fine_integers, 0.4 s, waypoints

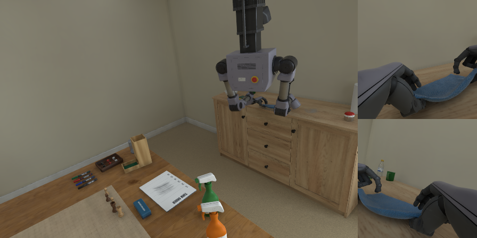R 568 -84 874, 38 53 -76, 87 8 49, 29, tips 15 26 124, 22 69 125, 5 69 125, -11 40 65, -27 38 59. L 568 80 874, 37 -54 -76, -87 8 -49, 29, tips 15 -26 124, 22 -69 125, 5 -70 125, -11 -40 66, -27 -38 59. Base. Camera -1539 -556 1737, 71 59 -39, 58 -80 -16
56818,-8413,87402,-18179,-22824,-10769,2851,1545,2555,12367,2243,6866,12485,500,6946,12495,-1135,4040,6530,-2710,3781,5885,56836,8049,87412,18018,-22749,10821,2874,1522,-2571,12385,2249,-6931,12473,500,-6958,12512,-1131,-3998,6556,-2710,-3783,5898,0,0,0

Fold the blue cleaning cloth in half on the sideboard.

56336,-8630,88913,-18010,-22596,-10747,3440,1444,2228,12473,2244,6999,12547,500,6991,12520,-1153,4008,6579,-2736,3767,5950,56407,8359,88915,17888,-22717,10775,3400,1525,-2254,12391,2247,-7022,12505,500,-6983,12504,-1169,-4029,6511,-2736,-3766,5944,1,0,0
